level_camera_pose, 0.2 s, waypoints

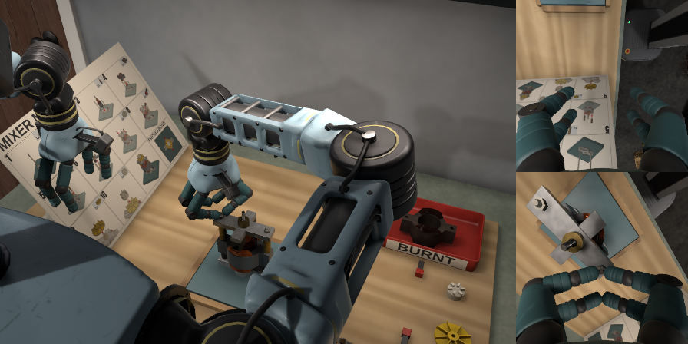R -83 636 654, 0 100 0, -89 0 -46, 4, tips 19 -11 108, 19 10 108, -19 7 108, -19 -8 107. L -314 565 654, 1 100 0, -39 1 -92, 74, tips 18 45 131, 19 -45 131, -19 -45 131, -19 45 131. Base. Camera 780, -1 64 77, 100 1 0
R479659413500600500411500454004t500500500i500500500m500500500r500500500 L421641413501600500461501408074t500500500i500500500m500500500r500500500 B500500500

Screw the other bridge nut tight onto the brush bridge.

R477659410500600500496500400008t500498500i500502500m500501499r500499499 L421641413501600500461501408076 B500499500
